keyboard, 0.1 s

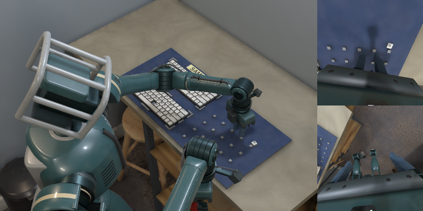R 36 1106 699, 0 100 0, -5 0 -100, 110. L 192 1345 1133, -1 100 0, 47 0 -88, 24. Base. Camera 1395, -5 72 69, 100 7 0

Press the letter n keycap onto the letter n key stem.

L> d13 f2 s8
